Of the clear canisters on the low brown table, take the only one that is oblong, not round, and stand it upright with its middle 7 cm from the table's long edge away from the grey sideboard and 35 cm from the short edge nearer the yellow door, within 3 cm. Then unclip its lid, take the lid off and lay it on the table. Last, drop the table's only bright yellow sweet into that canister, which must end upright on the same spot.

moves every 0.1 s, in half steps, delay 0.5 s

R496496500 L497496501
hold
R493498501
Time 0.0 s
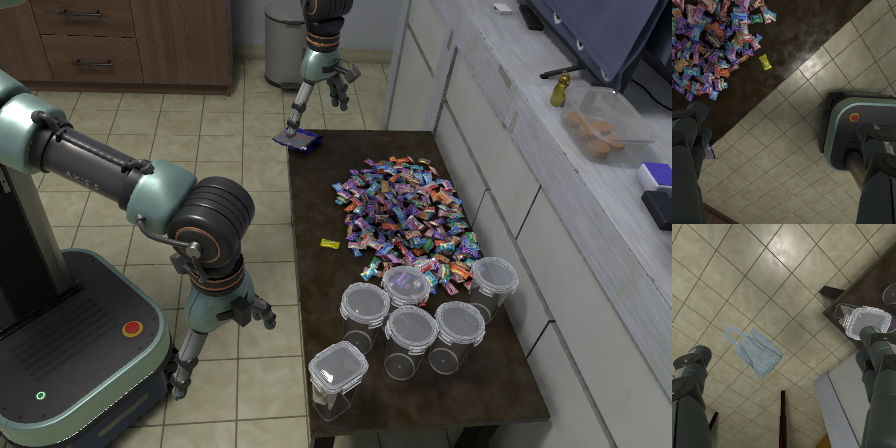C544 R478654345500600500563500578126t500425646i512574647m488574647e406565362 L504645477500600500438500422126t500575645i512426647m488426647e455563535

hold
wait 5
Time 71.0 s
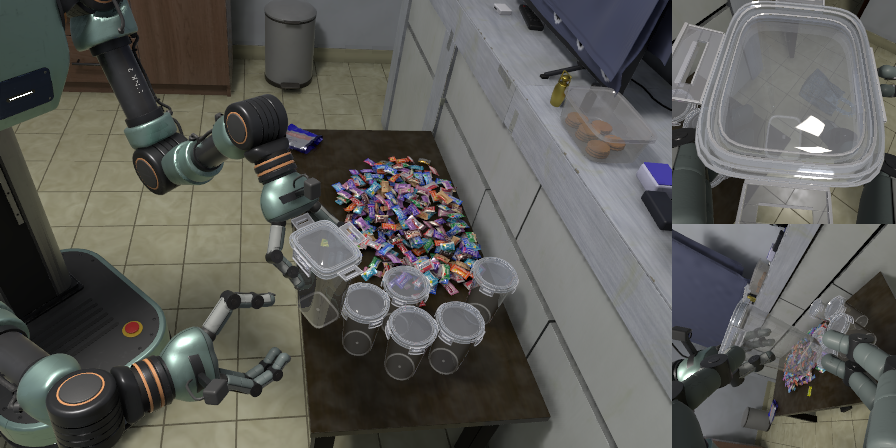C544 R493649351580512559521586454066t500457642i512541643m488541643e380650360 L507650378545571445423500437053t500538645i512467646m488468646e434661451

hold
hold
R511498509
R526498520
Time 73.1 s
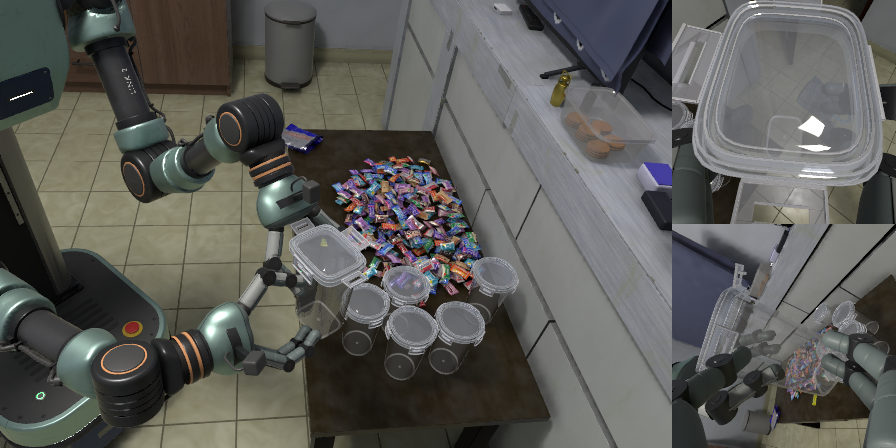C544 R503644357580512559521586454060t500463641i512541643m488541643e387644363 L507645372546570445424499435053t500537645i512467647m488468646e432657439

R484484487t500485500 Li500524493m500523493
R484484487t500483499
R487490490t500487499 Li500526492m500525492
R488502493t500503500
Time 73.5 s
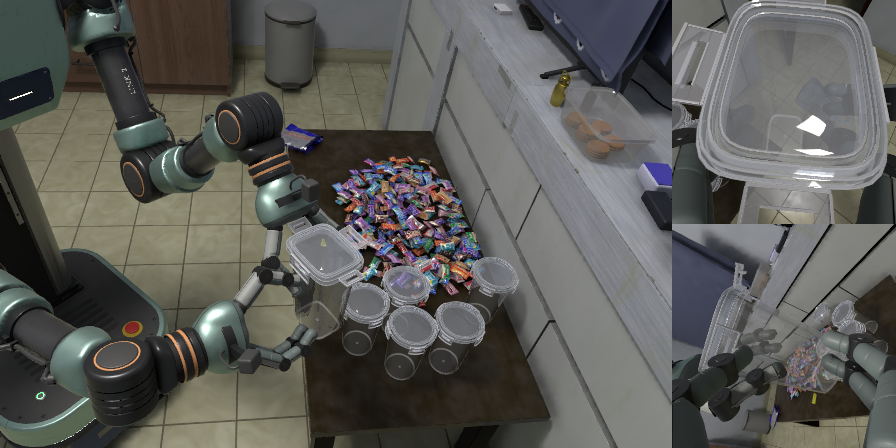C544 R501643357580513559520586453059t500464642i512541643m488541643e386645363 L507644371546570445424499436053t500539645i512468646m488469646e432657439

R488500493t500508500
R487500495t500508500
R486500492
R478504486t500502500
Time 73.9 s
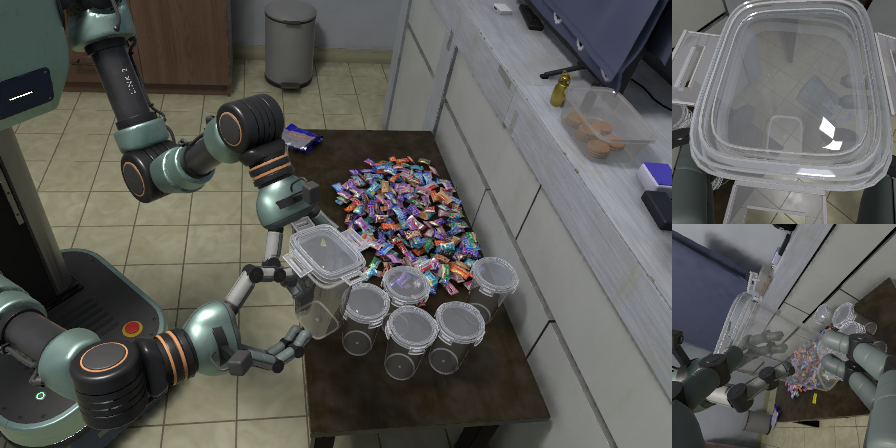C544 R499641355580513558521586453068t500455642i512541643m488541643e385646362 L507646372546571446424499435053t500539645i512468646m488469646e432657439

R468508478
R457512469
R453514467
R456512471
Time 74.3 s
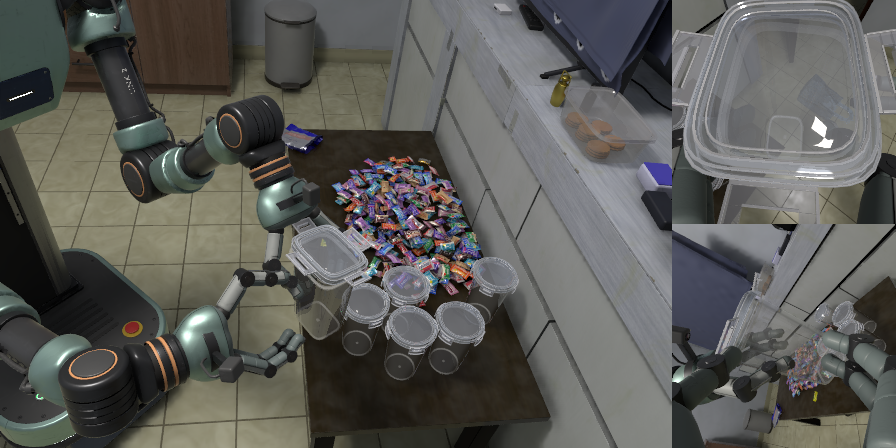C544 R497641353580512559521586454068t500456641i512541643m488541643e384647361 L507646372546571446424500435053t500539645i512468646m488469646e432657439

R468508478
R483504489
hold
hold
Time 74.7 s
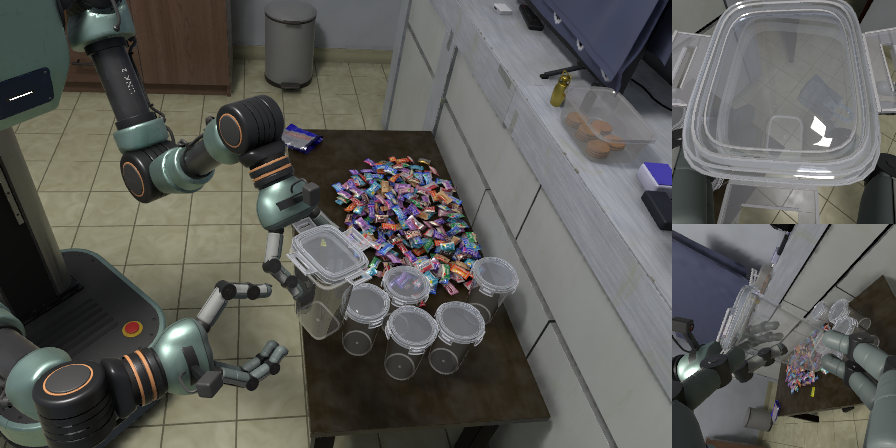C544 R491643348580512559521586454066t500457641i512541643m488541643e379650358 L507646372546571446424500435053t500539645i512468646m488469646e432657439

hold
R494496500 L497510523
R488498497 L496524546
R484498496 L498538568500498500500
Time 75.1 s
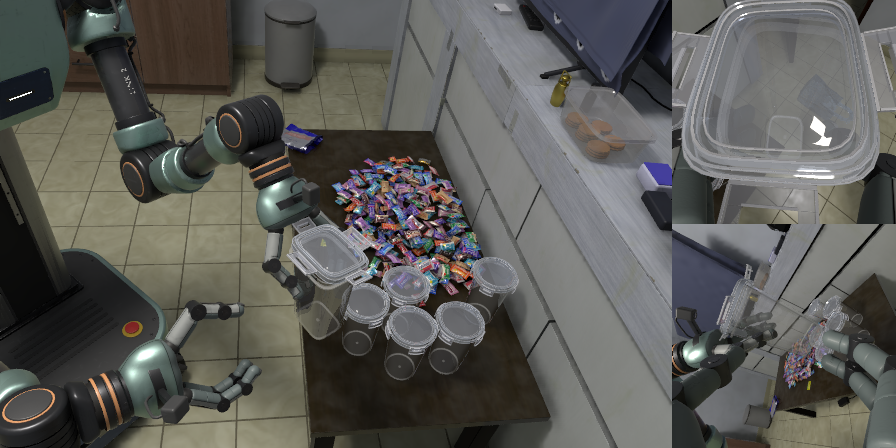C544 R484646343580512559521586454066t500458641i512541643m488541643e374653356 L507646372546571446424500435053t500539645i512468646m488469646e432657439

R485498494 L497546581
R482498492 L495550589500498500500
R477498493 L495550591500498500500
R475498492 L496552594500496500500
R476498490 L497550592
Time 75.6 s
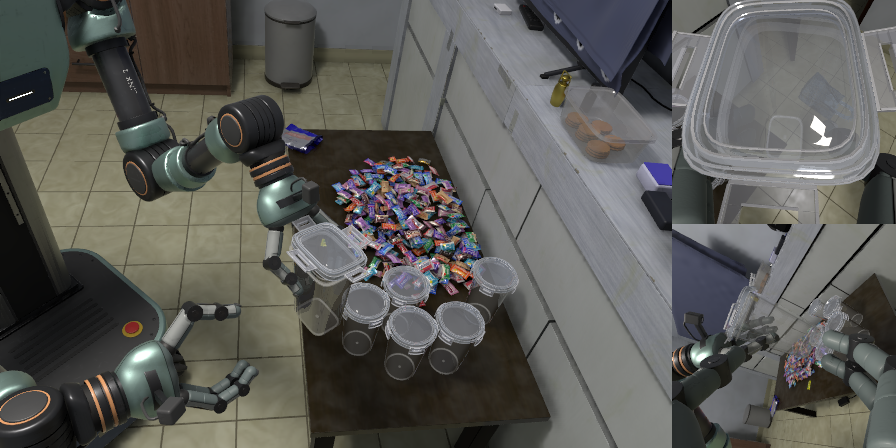C544 R483646343580512559521586454066t500458641i512541643m488541643e373653355 L507649377546571446424500435053t500539645i512468646m488469646e432659444

R475498487 L497552592500498500500
R474498489 L495552589500498500500
R474498489 L496552587500498500500
R474498489 L501556587500498500500
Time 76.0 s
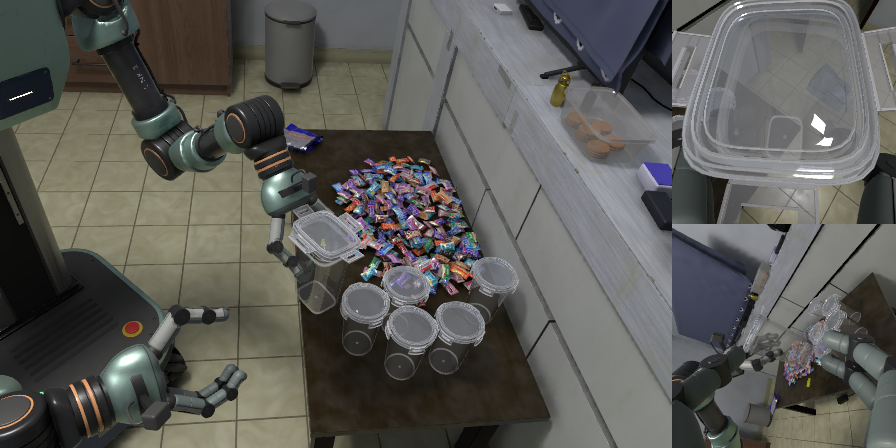C544 R479646341580512559521586454066t500458641i512541643m488541643e370654354 L507660395547571447425500434053t500539645i512468646m488469646e433665471

R474498489 L505562582500498500500
R473500487 L508570579500496500500
R475498487 L512572570
R474498489 L514576564501498498500
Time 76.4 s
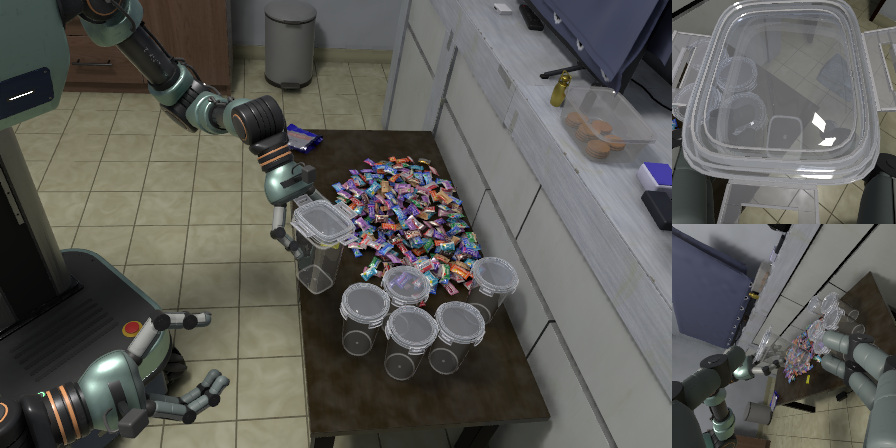C544 R474645339580512559521586454066t500458641i512541643m488541643e366656353 L506671415548571448427500432053t500539645i512468646m488469646e435658506

R474498489 L519580560501496498500
R474498489 L520584556
R478498491 L522584550500496500500
R480498492 L523584549
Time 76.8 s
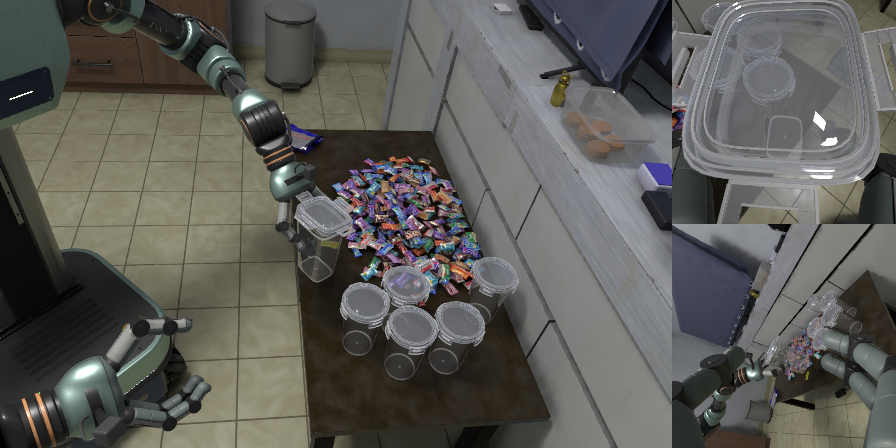C544 R468646336580512559521586454066t500458641i512541643m488541643e362657351 L508686433549571449428499431053t500539645i512468646m488469646e437639530

R482498492 L517574537
R483498493 L512566529501498498500
R486498492 L505550515
R489498495 L501532503
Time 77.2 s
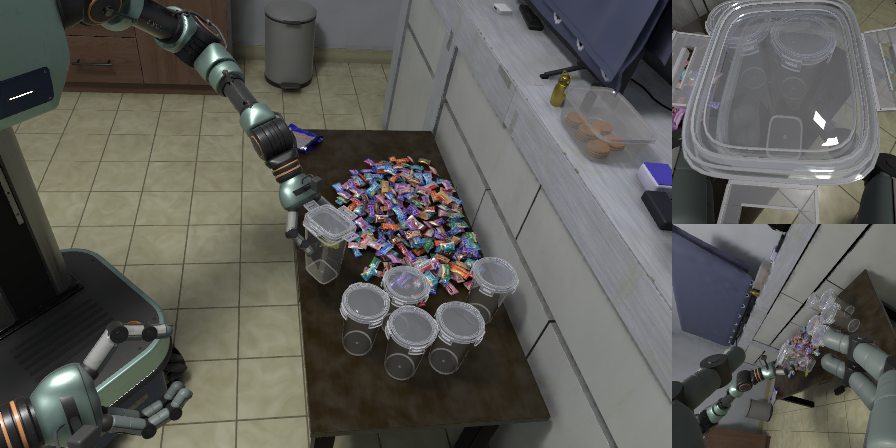C544 R463645334580512559521586454066t500458641i512541643m488541643e357658349 L512703446550571450429500429053t500539645i512468646m488469646e432639532

L500516500
hold
R498498499
hold
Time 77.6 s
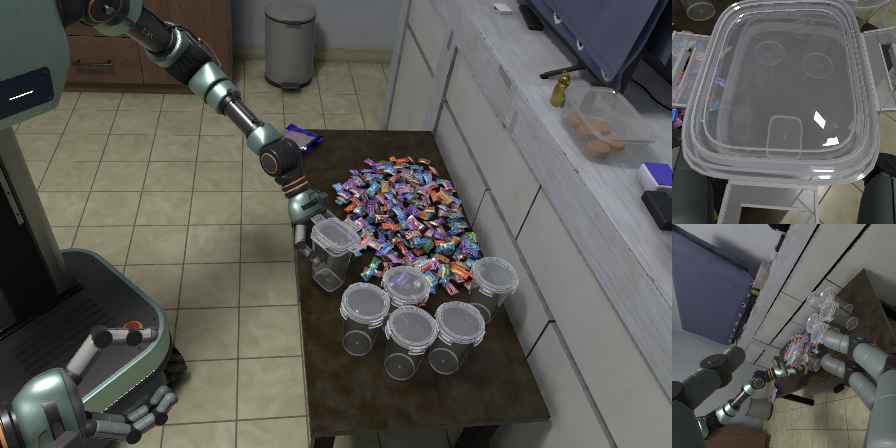C544 R460645332580512559521586454066t500458641i512541643m488541643e354659347 L516721454551571451431500428053t500539645i512468646m488469646e428647526

hold
hold
Lt500482497i500514497m500513497
Lt500501500i500501500m500501500
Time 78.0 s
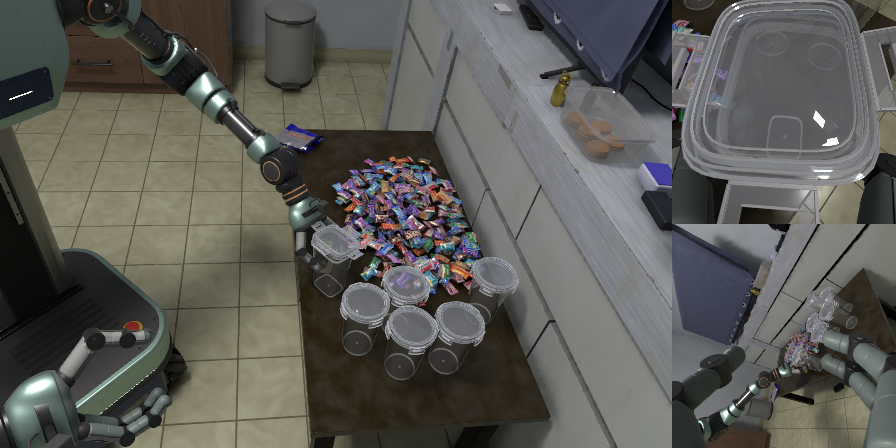C544 R458646332580512559521586454066t500458641i512541643m488541643e353659347 L517725455551570451431500428053t500539645i512468646m488469646e426650523

L497496501t500501500i500499500m500499500
Lt500502500i500498500m500498500
Lt500502500i500497500m500497500
Lt500506500i500489500m500489500
Lt500516500i500480500m500480500
Lt500519501i500475500m500475500
Lt500525500i500474499m500478500
L497496501t500517500i500482499m500480499
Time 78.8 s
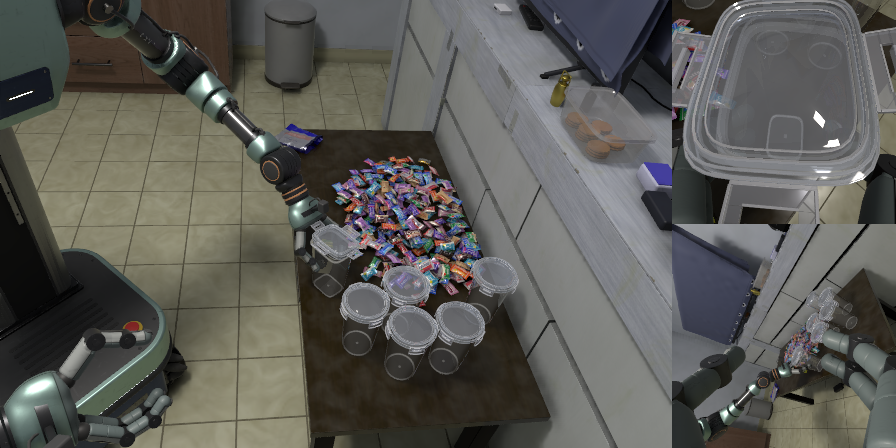C544 R458646332580512559521586454066t500458641i512541643m488541643e353659347 L517725455551571451431500428059t500542645i512466647m488467646e426650524

L485484511500496500500t500509500i500489500m500487500
L471466518502492501500t500503500i500495500m500493500
L466446518503488503500
L471434512503486508500t500499500
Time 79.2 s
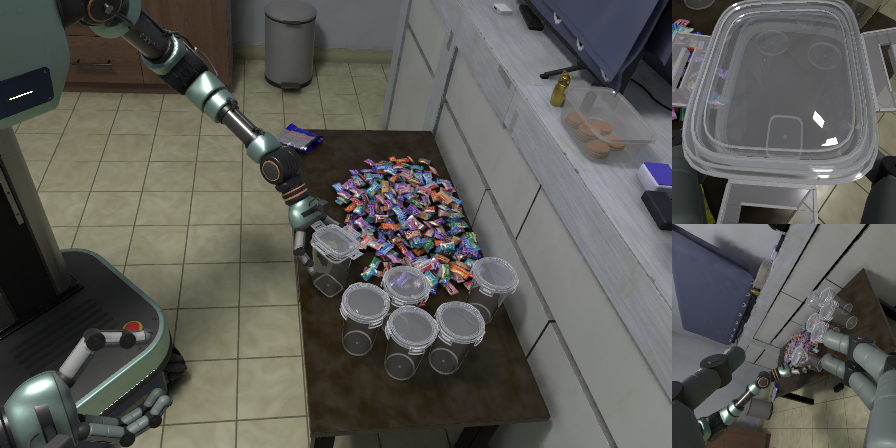C544 R458646332580512559521586454066t500458641i512541643m488541643e353659347 L517725455551571451431500428091t500556645i512448647m488449647e426650524

L479422504506482511500
L486418498509478515500t500499500
L496438494509476519500
L506466492507474520500
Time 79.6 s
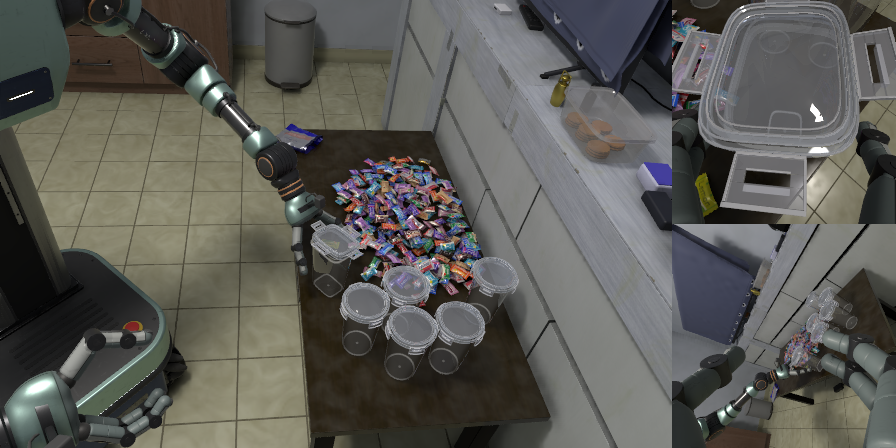C544 R459646332580512559521586454066t500458641i512541643m488541643e353659347 L514722457552571453433500426126t500573646i512429647m488429647e426646528

L510482491505472519500
L511492489505472519500
L511496489505472519500
L512496488504472521500
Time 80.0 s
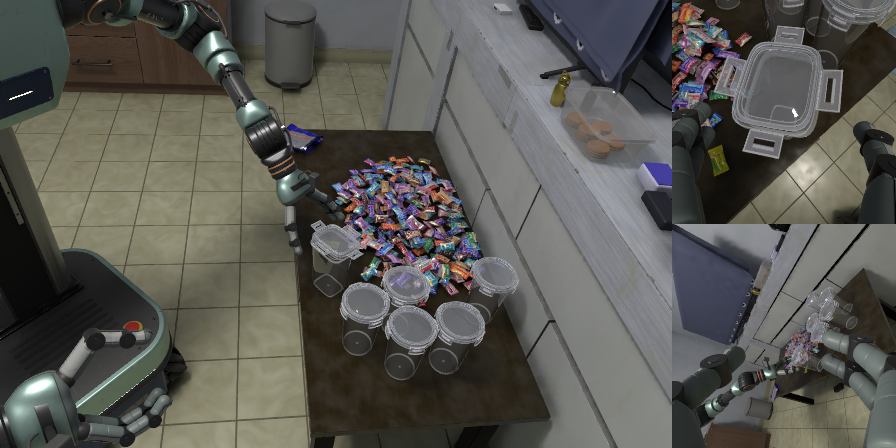C544 R458646332580512559521586454066t500458641i512541643m488541643e353659347 L509706459552577464443500418126t500572646i512429647m488429647e435629538

L512494488504472521500
L511494489505472519500
L511496489505472519500
L513496490505470519500
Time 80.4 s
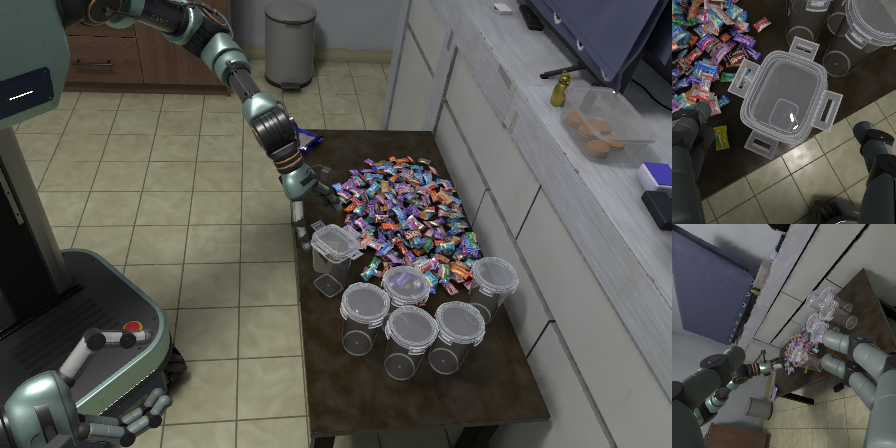C544 R458645332580512559521586454066t500458641i512541643m488541643e353659347 L511702457546586477461497408126t500572646i512429647m488429647e438635533

L513494490505472519500
L513494490505474519500
L510496491505478515500
L507496494504482510500
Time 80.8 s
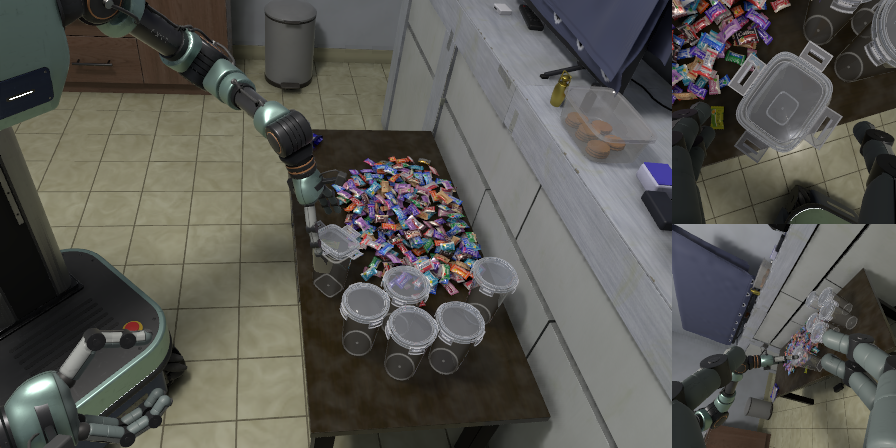C544 R458646332580512559521586454066t500458641i512541643m488541643e353659347 L513702455536593489481496402126t500572646i512429647m488429647e439647520

L502496496502490505500
hold
L499498502500500500500
hold
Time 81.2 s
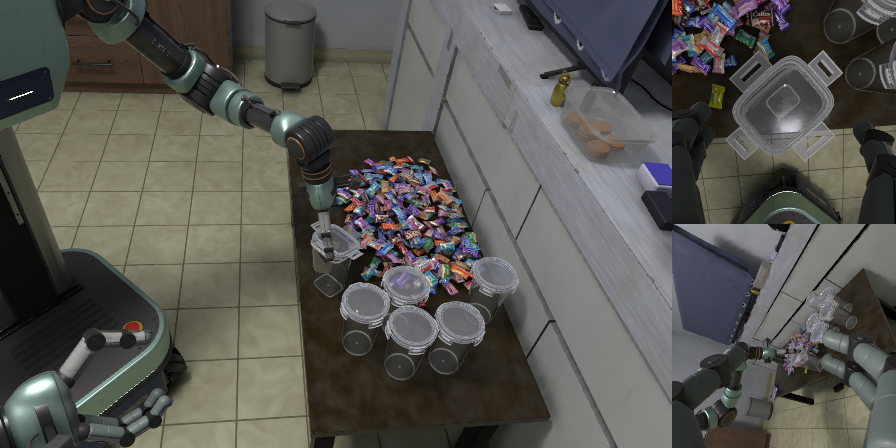C544 R458646332580512559521586454066t500458641i512541643m488541643e353659347 L516701453523597498503498400126t500572646i512429647m488429647e444653506

L499500502
L507510505497498503500
L516520509494496508500
L514524508495498507500
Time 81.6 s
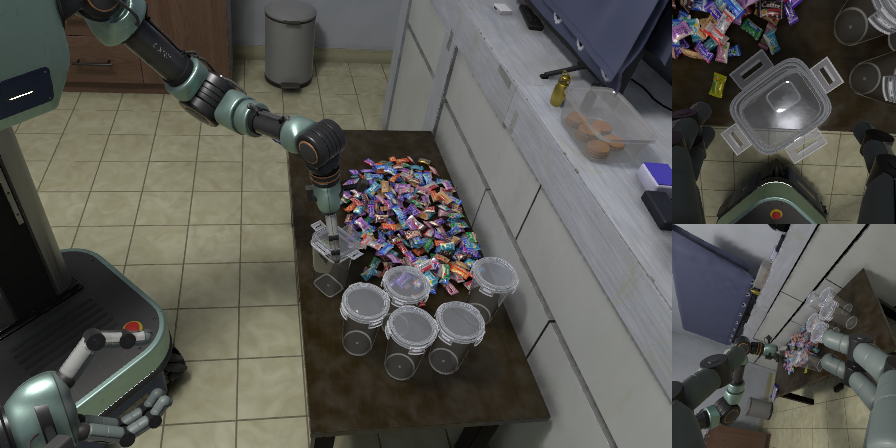C544 R458646332580512559521586454066t500458641i512541643m488541643e353659347 L517701452517598502511500401126t500572646i512429647m488429647e446654500

L507526505497498503500
L499516502
L497504501500500500500
hold
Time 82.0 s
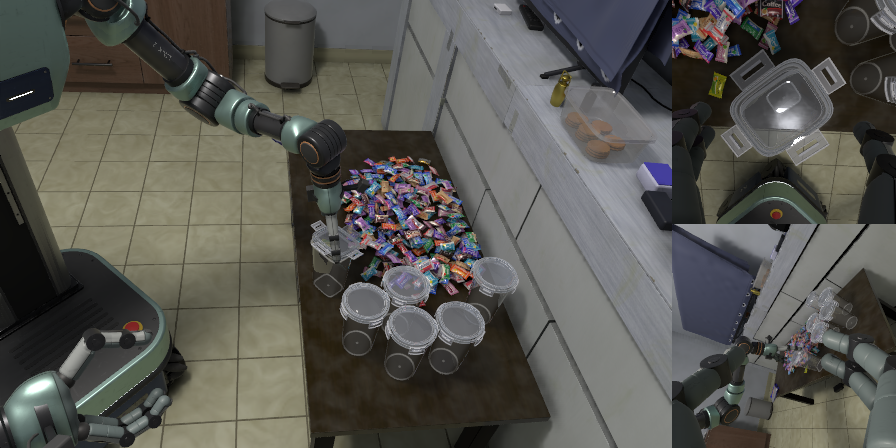C544 R458646332580512559521586454066t500458641i512541643m488541643e353659347 L518702452516599501512499401126t500572646i512429647m488429647e446654501

L500498500
hold
Lt500497500i500503500m500503500
Lt500495500i500505500m500505500
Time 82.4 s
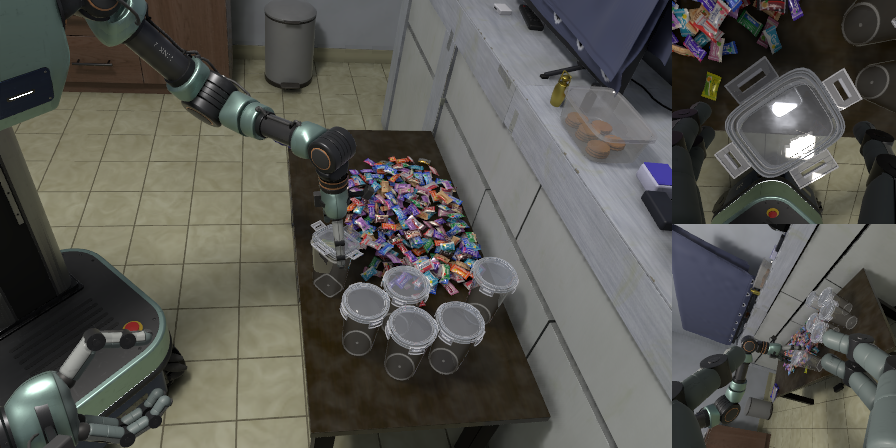C544 R458646332580512559521586454066t500458641i512541643m488541643e353659347 L520707453513599499513497401126t500572646i512429647m488429647e447654499

hold
Lt500497500i500504500m500504500
Lt500497500i500504500m500504500
Li500504500m500504500
Lt500497500i500504500m500504500
Lt500497500i500504500m500504500
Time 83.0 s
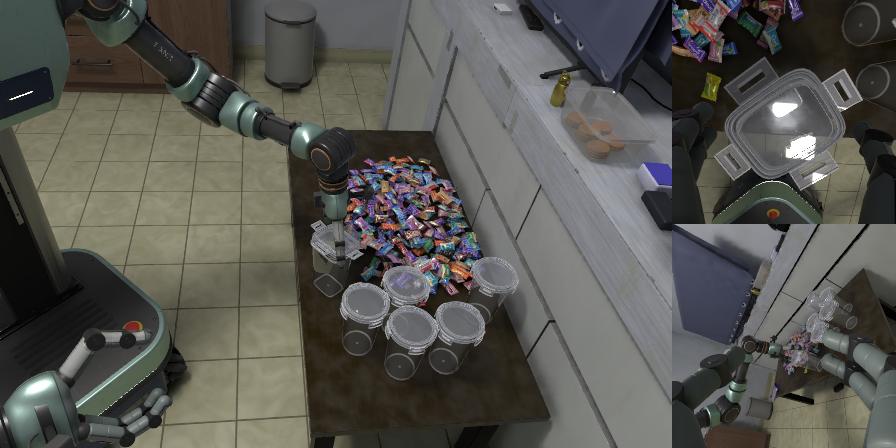C544 R458646332580512559521586454066t500458641i512541643m488541643e353659347 L520708453513599499513497401118t500568646i512433647m488433647e447654499

Li500504500m500504500
Lt500497500i500504500m500504500
Lt500497500i500504500m500504500
Lt500497500i500504500m500504500
Lt500502500i500504500m500499500
Li500504500
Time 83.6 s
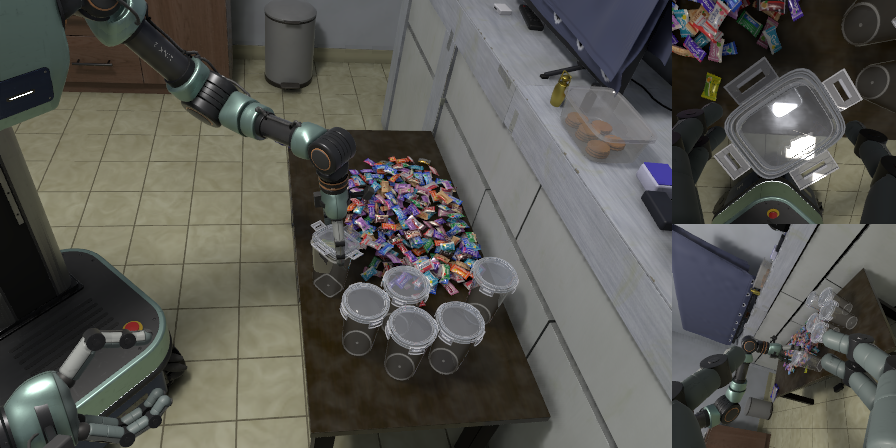C544 R458646332580512559521586454066t500458641i512541643m488541643e353659347 L520708453513599499513497401107t500563646i512439647m488439647e447654499

Li500504500
Li500504500
Li500504500
Lt500496500i500501500
Lt500492500i500502500m500503500
Lt500489500i500505500m500505500
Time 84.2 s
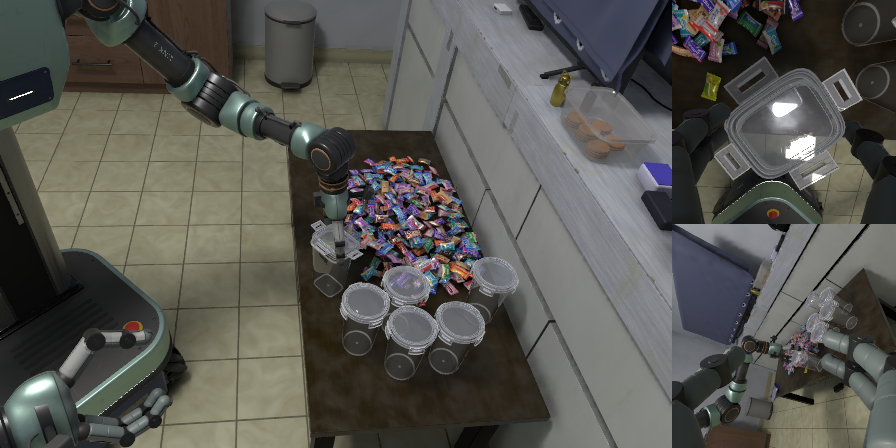C544 R458646332580512559521586454066t500458641i512541643m488541643e353659347 L520708453513599499513497401102t500563646i512446647m488442647e447654499

Lt500492501m500506501
Lt500492501i500507500m500507501
Lt500493501m500508501
hold
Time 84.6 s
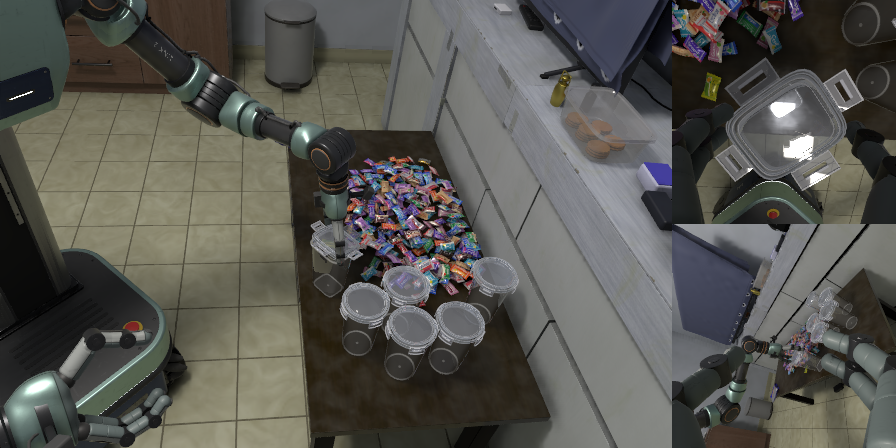C544 R458646332580512559521586454066t500458641i512541643m488541643e353659347 L520708453513599499513497401101t500563646i512448647m488442647e447654499

Lm500507501
L498496499
L498486499
L498476499502500501500
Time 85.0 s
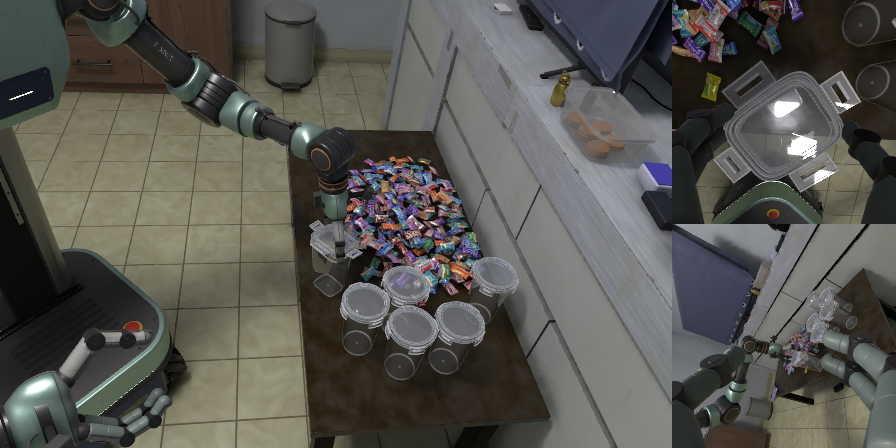C544 R458646332580512559521586454066t500458641i512541643m488541643e353659347 L520708453513599499513497401096t500559646i512449647m488442647e447654499

L497470501504500500500
L497470501504500500500
L499480502
L500492500
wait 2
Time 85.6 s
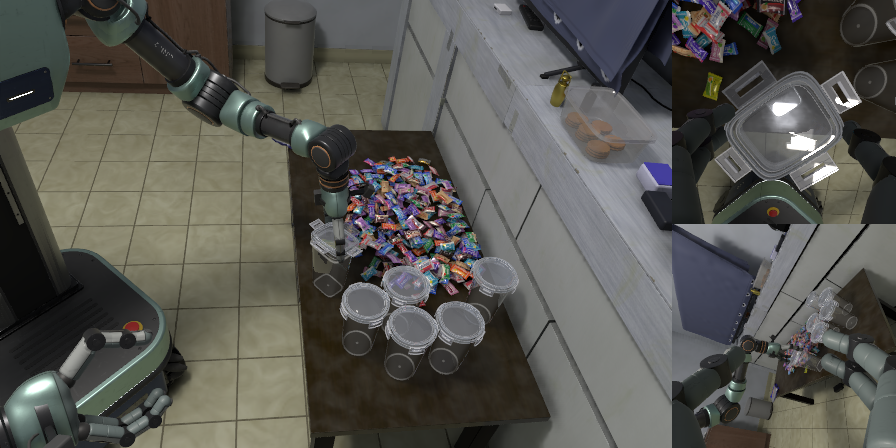C544 R458646332580512559521586454066t500458641i512541643m488541643e353659347 L520705453512599499513498401096t500559646i512450646m488443647e448653499

L494498524501500498500
L489500552502500496500
L487500579501502492500
L485502593500502489500
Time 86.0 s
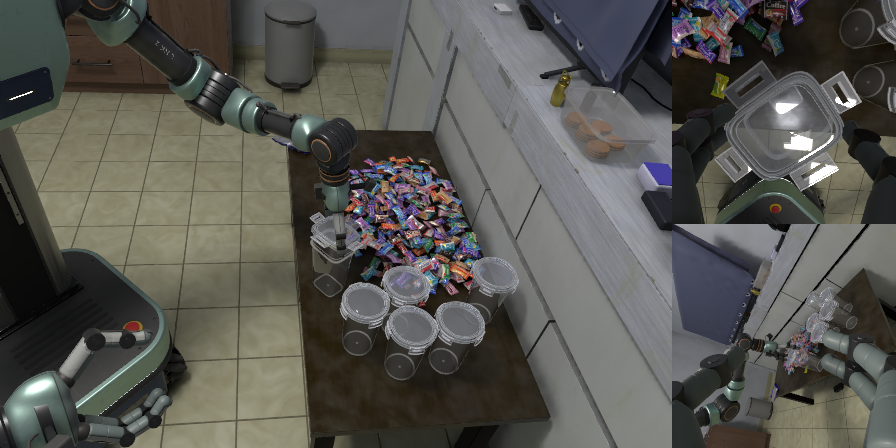C544 R458646332580512559521586454066t500458641i512541643m488541643e353659347 L520701453513599501513500401096t500559646i512450646m488443647e449653499

L483502599500502489500
L484502595501502492500
L484514591500500494500
L482530590500500496500
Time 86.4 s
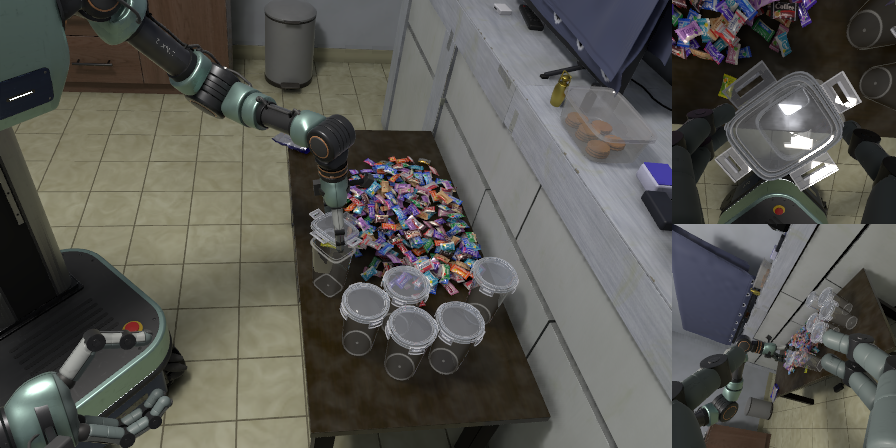C544 R458646332580512559521586454066t500458641i512541643m488541643e353659347 L519702459514599502513500401096t500559646i512450646m488443647e448650506

L480552578500502500500
L482570564500502504500
L482582560
L480578559498500504500
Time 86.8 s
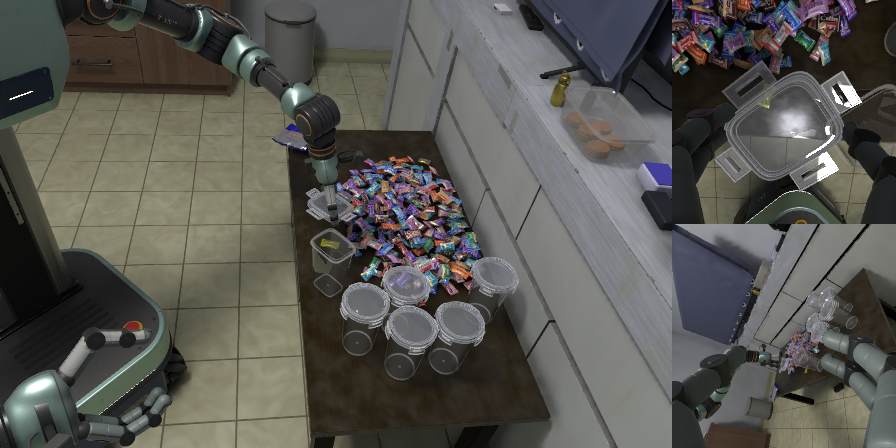C544 R458645332580512559521586454066t500458641i512541643m488541643e353659347 L516703479521598502512500401096t500559646i512450646m488443647e447630531

L478574562
L478566562
L480562554502500501500
L484560543
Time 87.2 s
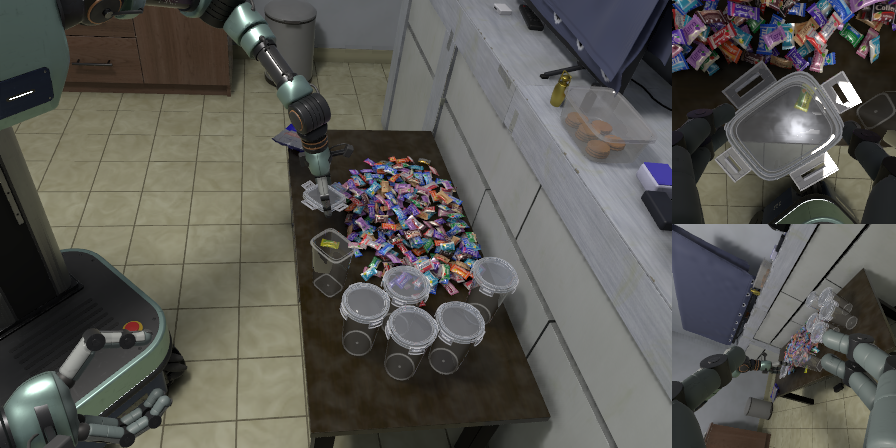C544 R458646332580512559521586454066t500458641i512541643m488541643e353659347 L513714496521598502511500401096t500559646i512450646m488443647e446617538

L489548526
L494534508
L500516500
hold
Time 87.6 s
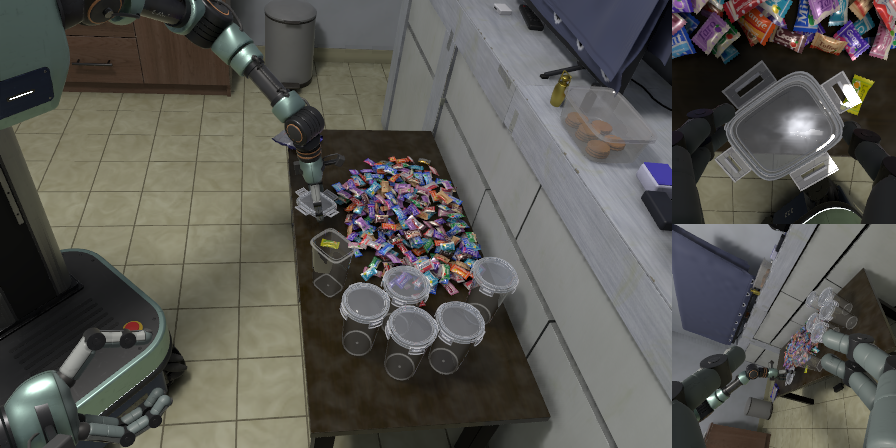C544 R458646332580512559521586454066t500458641i512541643m488541643e353659347 L509731509519598501511499401096t500559646i512450646m488443647e438628537

hold
L498502499i500504501m500505501
Lt500497500i500502500m500502500
Lt500501500i500499500m500499500
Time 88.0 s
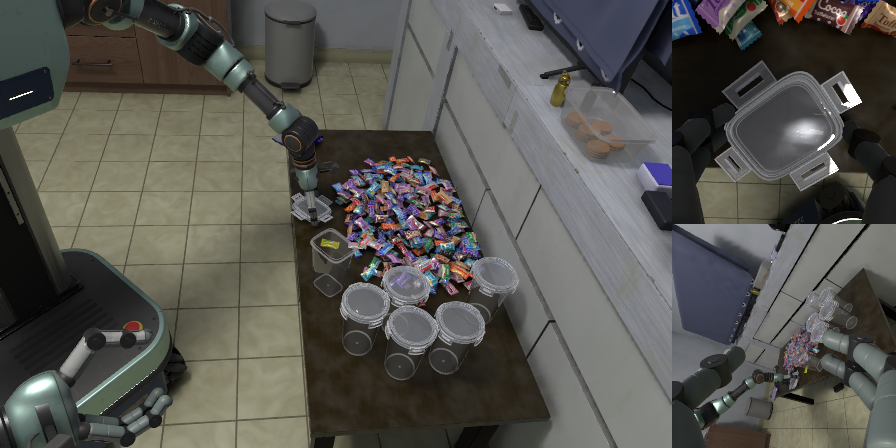C544 R458646332580512559521586454066t500458641i512541643m488541643e353659347 L507742515519598502511500401096t500559646i512450646m488443647e434637533

Lt500502500i500498500m500498500
Lt500503500i500497500m500497500
Lt500504500i500496500m500495500
Lt500508500i500486500m500489500
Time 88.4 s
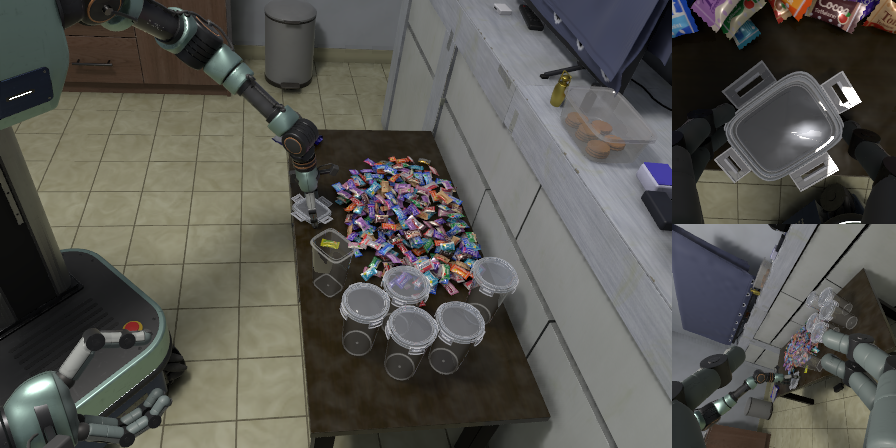C544 R458646332580512559521586454066t500458641i512541643m488541643e353659347 L507742515519598503511501401096t500559646i512449647m488442647e434638532

Lt500505500m500487500
Lt500502500m500489500
Lm500494499
Lm500498500
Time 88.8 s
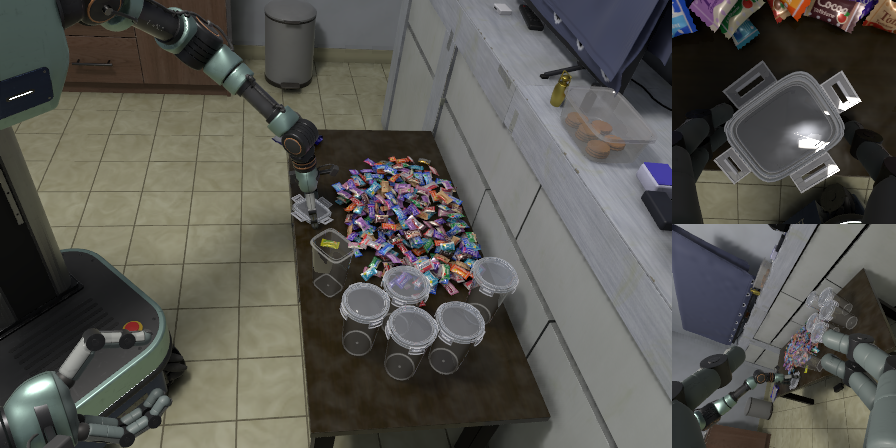C544 R458646332580512559521586454066t500458641i512541643m488541643e353659347 L507742515519598503511501401100t500562645i512447647m488441646e434638532

hold
Lm500501500
Lm500503501
L500496500
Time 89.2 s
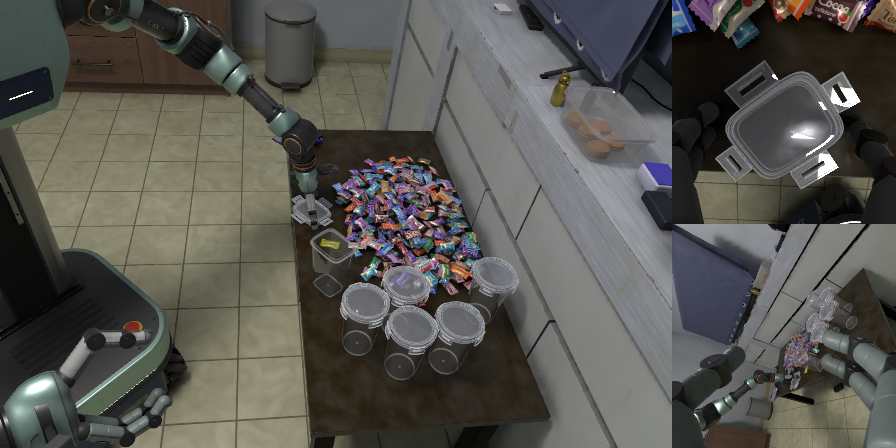C544 R458646332580512559521586454066t500458641i512541643m488541643e353659347 L507743515519598503511501401120t500568645i512435647m488428646e434638532

L500482500m500504501
L499462502m500504501
L499444502m500504500
L497438501m500504500
L496444498
L498454499
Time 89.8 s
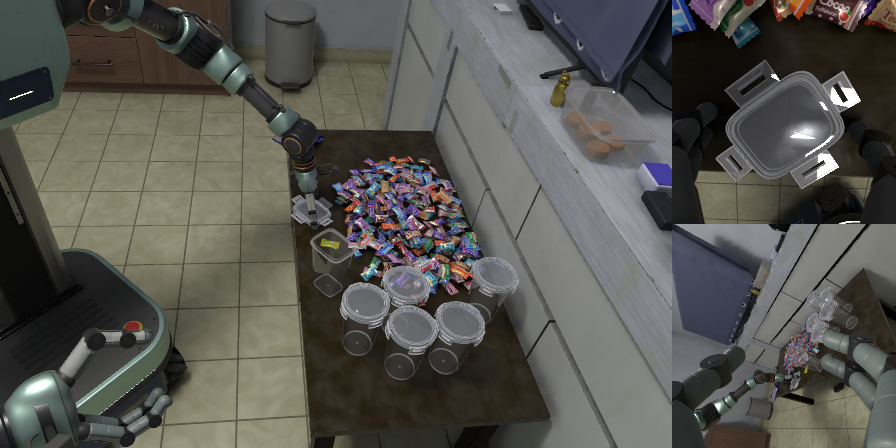C544 R458646332580512559521586454066t500458641i512541643m488541643e353659347 L507743515519598502511500401120t500568645i512434647m488427646e434638532

L498472499
hold
L498496499
hold
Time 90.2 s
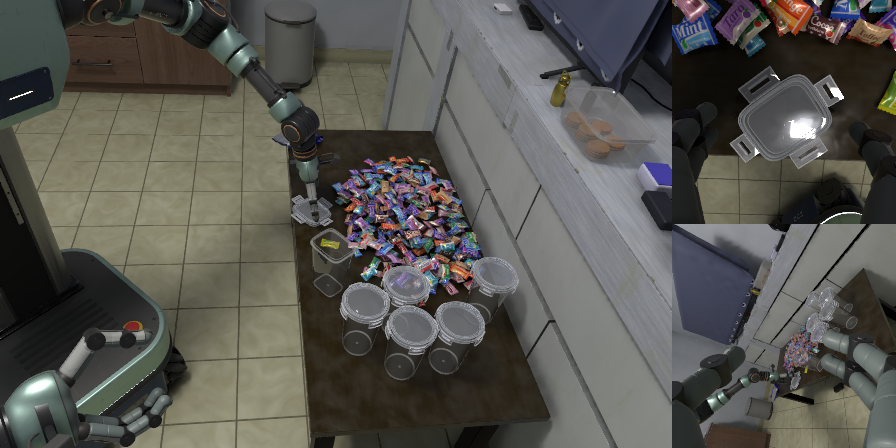C544 R458645332580512559521586454066t500458641i512541643m488541643e353659347 L507733516519598502511500401117t500568645i512434647m488433647e438626538

hold
hold
hold
Lt500502500i500498500m500498500
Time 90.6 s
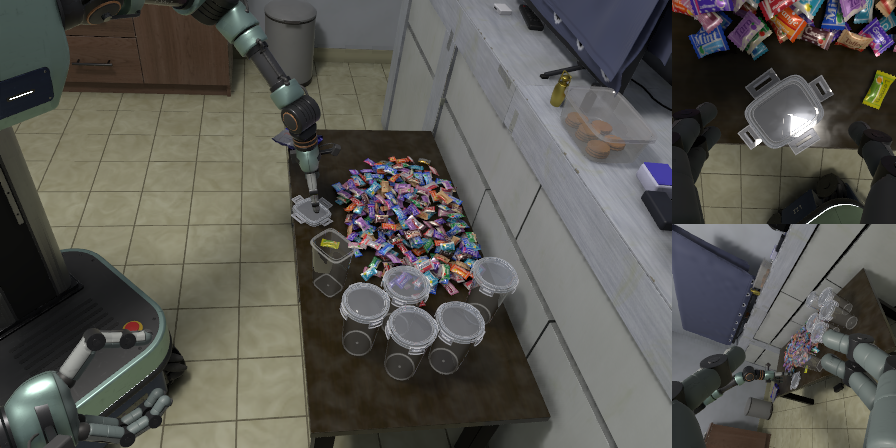C544 R458646332580512559521586454066t500458641i512541643m488541643e353659347 L507726515519598502511500401116t500567645i512434647m488434647e443615541

Lt500504500i500495500m500495500
Lt500506500i500494500m500493500
Lt500506500i500495500m500494500
Li500497500
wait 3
L500498496t500493500i500507500m500507500
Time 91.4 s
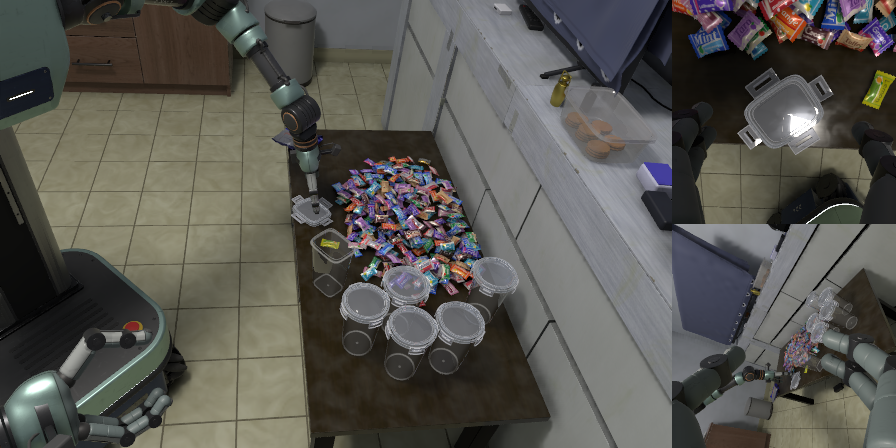C544 R458646332580512559521586454066t500458641i512541643m488541643e353659347 L507726515519598502511500401125t500572645i512429647m488429647e443615541

L501498492t500487500i500512500m500512500
L503498488500502500500t500488500i500511500
L504500484500504500500t500490499i500511499m500510499
L503500482t500493500i500511500m500510500
L503500482500502500500t500495500i500511500m500511500
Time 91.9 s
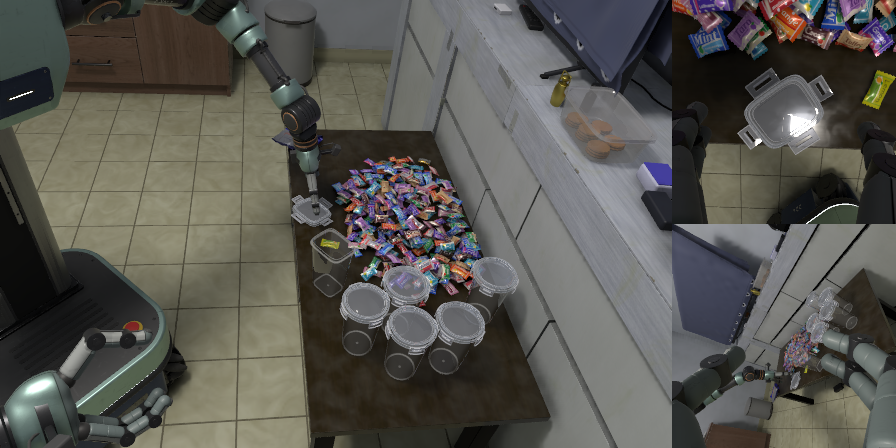C544 R458646332580512559521586454066t500458641i512541643m488541643e353659347 L507727515519598502511500401126t500575645i512426647m488426647e443615541

L505500478500504500500t500495500i500512500m500511500
L506502476500504500500t500494500i500512497m500511499
L507502477500504500500t500493500i500512493m500511495
L508502475500504500500t500492500i500513486m500512489
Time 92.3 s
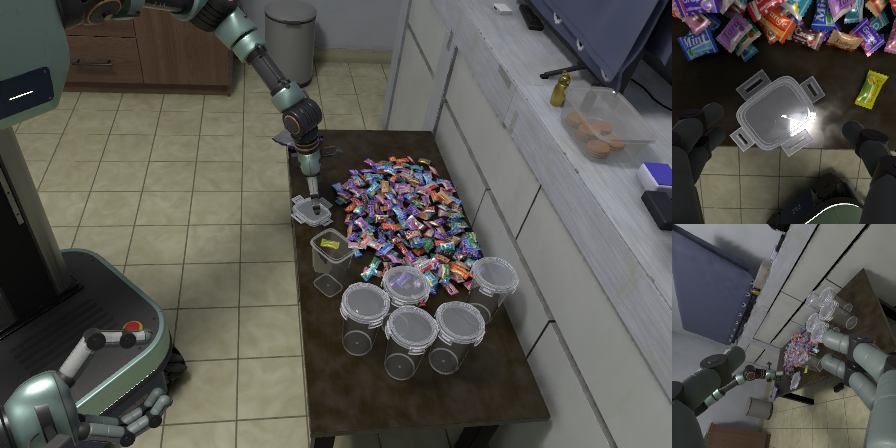C544 R458646332580512559521586454066t500458641i512541643m488541643e353659347 L508727512519598502509500400102t500560645i512441647m488440647e442619540

L506500476500504500500t500491498i500512487m500513485
L506500476500504500500t500491495i500503494m500510489
L506500476500504500500t500491491i500503496m500503494
L506502474500504500500t500490488m500502498
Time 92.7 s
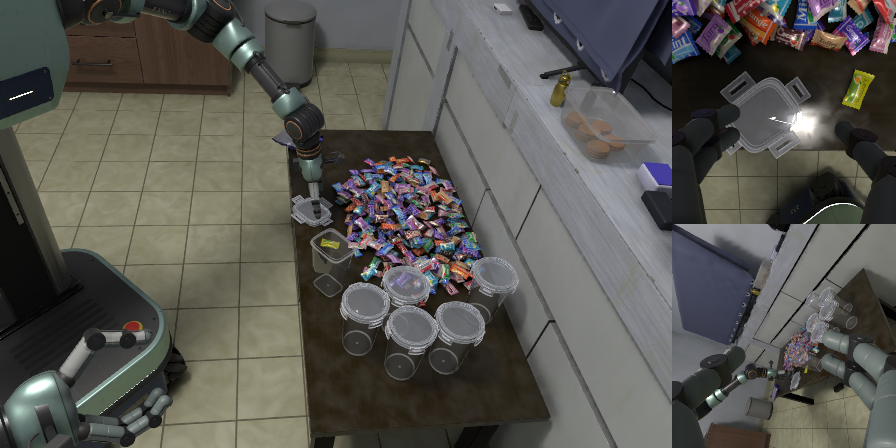C544 R458646332580512559521586454066t500458641i512541643m488541643e353659347 L509728508519598501507500400082t500554646i512456645m488454646e440625538

L506502476500504500500t500489492i500501498
L506502476500504500500t500490499i500506498m500507498
L506502476t500502500i500501500m500501500
L508500475500504500500t500501496m500499500
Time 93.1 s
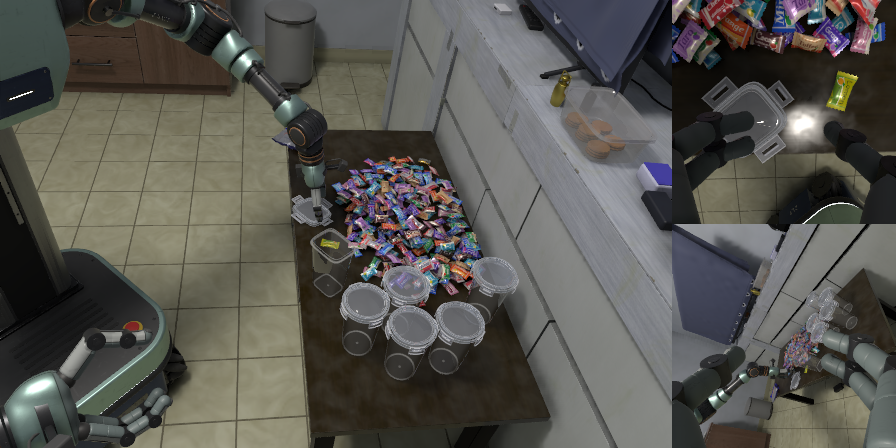C544 R458646332580512559521586454066t500458641i512541643m488541643e353659347 L511729502518598501504500400057t500543643i512468633m488469632e439631535

L506502476500504500500t500500495i500498501
L506502476500504500500t500496498i500503499m500503499
L506500476500504500500t500491498i500508497m500509497
L506500476500504500500t500498499i500500499m500501500
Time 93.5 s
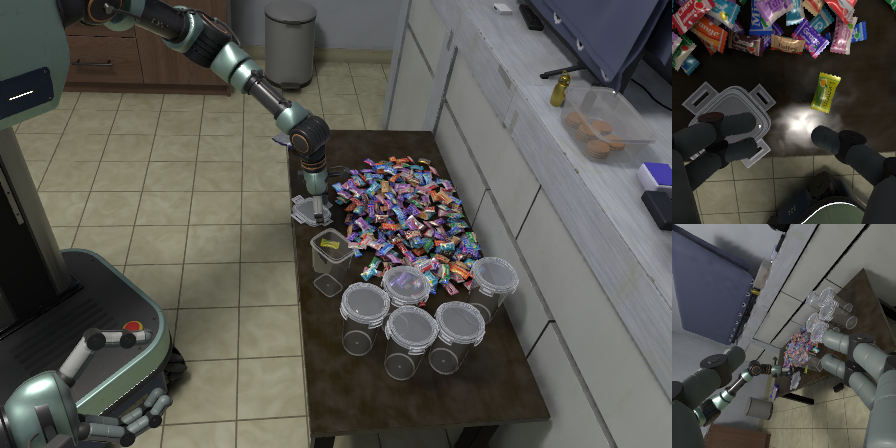C544 R458646332580512559521586454066t500458641i512541643m488541643e353659347 L512730497518598500501500400041t500530634i512472630m488473630e438636531

L504500480t500502499i500496501m500496501
L506500481500502500500m500494502
L504500484500502500500
L504500486
